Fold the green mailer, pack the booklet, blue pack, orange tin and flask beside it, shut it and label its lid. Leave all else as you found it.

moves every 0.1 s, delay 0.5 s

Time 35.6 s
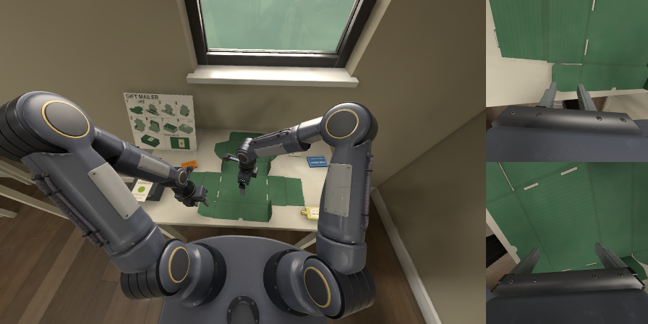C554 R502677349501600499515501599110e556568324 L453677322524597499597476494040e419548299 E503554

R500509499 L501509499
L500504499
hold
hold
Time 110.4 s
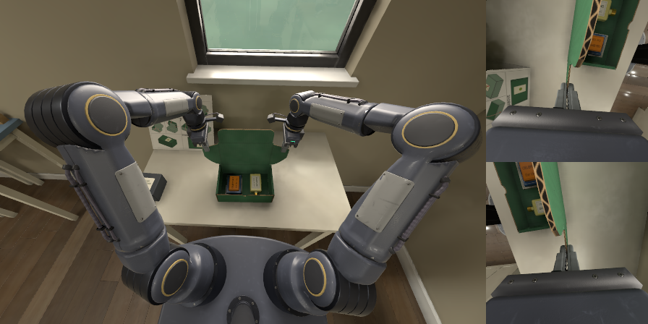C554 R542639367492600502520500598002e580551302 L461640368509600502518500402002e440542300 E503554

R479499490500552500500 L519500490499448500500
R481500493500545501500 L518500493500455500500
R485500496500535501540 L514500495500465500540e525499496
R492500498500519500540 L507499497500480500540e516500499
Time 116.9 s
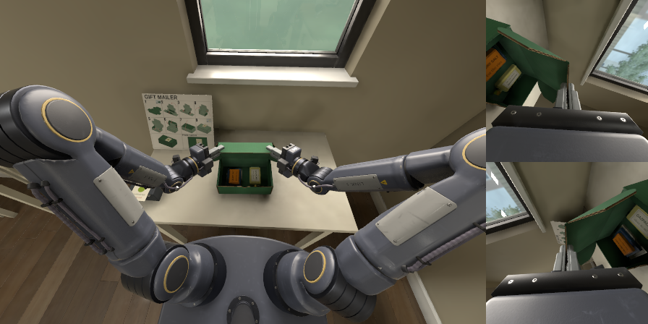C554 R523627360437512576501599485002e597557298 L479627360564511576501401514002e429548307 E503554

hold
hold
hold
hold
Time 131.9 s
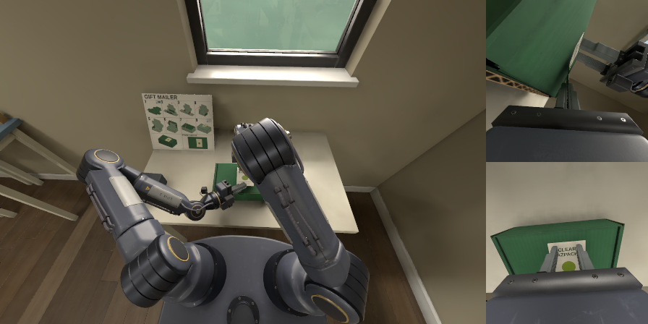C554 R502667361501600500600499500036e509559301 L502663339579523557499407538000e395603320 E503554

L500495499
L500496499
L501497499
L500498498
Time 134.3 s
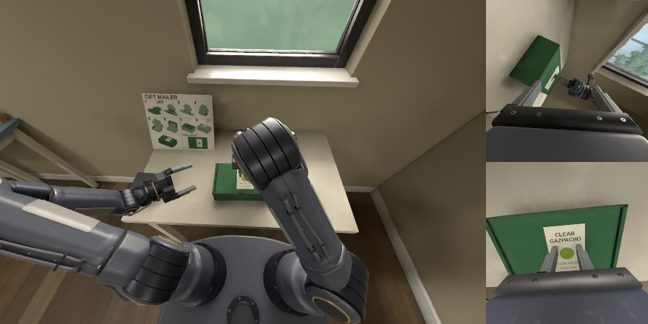C554 R502666351500600500600500500036e510554295 L450647339579523557500407538110e388562276 E503554

R501497497
R501493493e498497492
R501494484e498494487
R500499478
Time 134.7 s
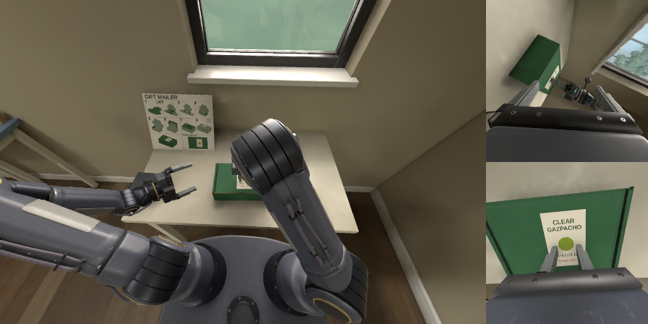C554 R502668348500600500600500500035e509553293 L450647340579523557500407538110e388562277 E503554

R500505483
R501508492
R501506498
R501499499
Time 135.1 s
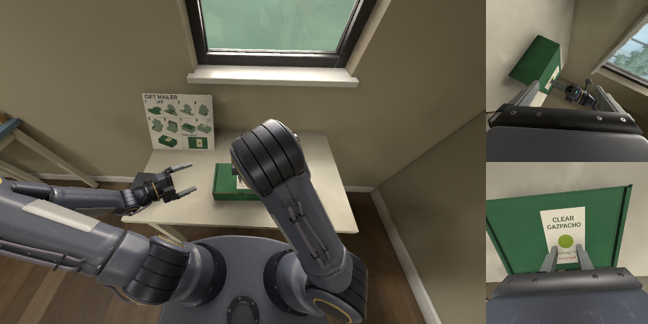C554 R502666345500600500600500500036e509551290 L450646339579523557500407538110e388562276 E503554

R502485499
R506468498500500500540
R524459494500500500540
R545463489500500500540
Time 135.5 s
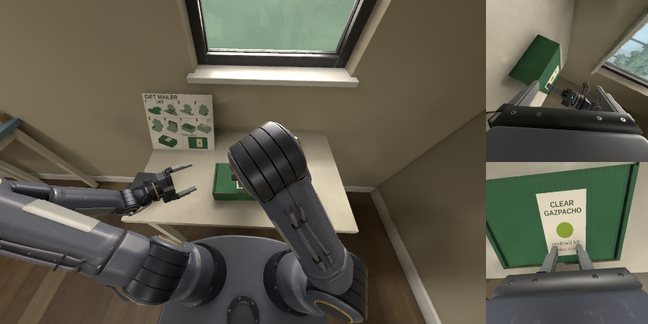C554 R502668341500600500600500500036e509551289 L450646340579523557500407538110e388562277 E503554

R560469486500500500540e539475481
R561476484500500500540e538479482
R552481486500500500540e533484485
R542486489
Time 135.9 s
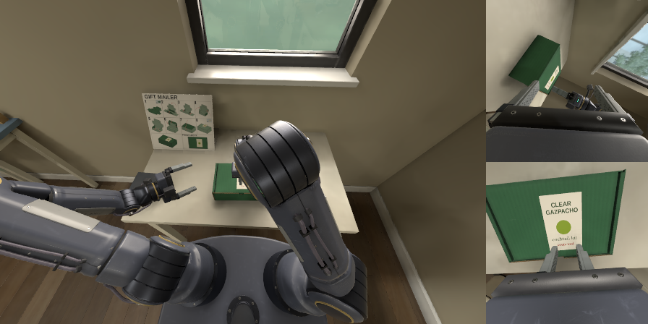C554 R506658340500600500600500500041e514545283 L450646340579523557500407538110e388562276 E503554

R524492494
hold
hold
hold
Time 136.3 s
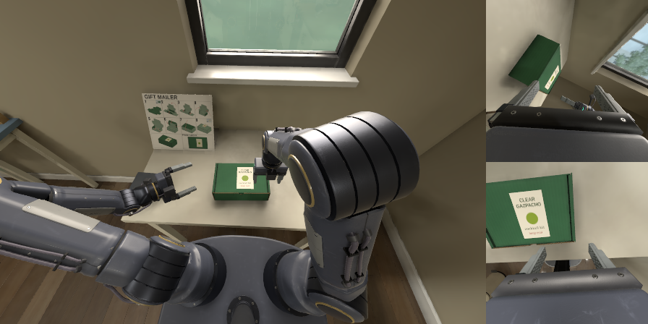C554 R529647335499600501600501500099e530536276 L449646340579523557500407538110e388562277 E503554

hold
hold
hold
hold
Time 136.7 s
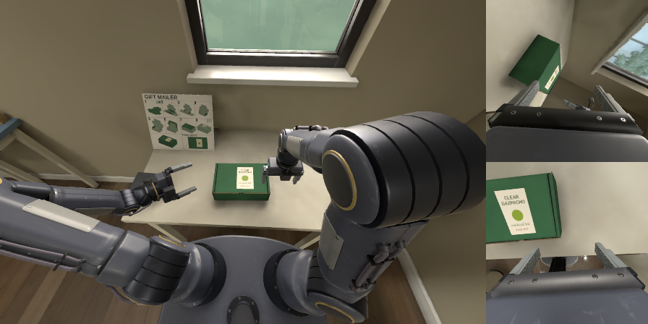C554 R535645333500600500600500500110e534534275 L449647340579523557500407538110e388562277 E503554

hold
hold
hold
hold
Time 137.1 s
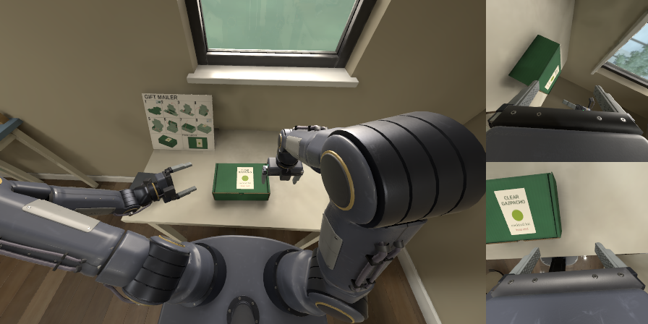C554 R535645333500600500600500500110e534534275 L449647340579523557500407538110e388562277 E503554

hold
hold
hold
hold
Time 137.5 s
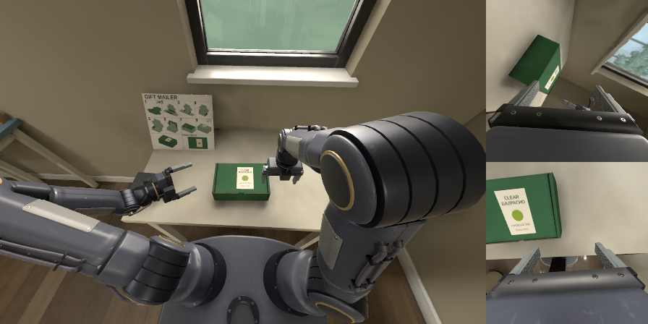C554 R535645333500600500600500500110e534534275 L449647340579523557500407538110e388562277 E503554

done
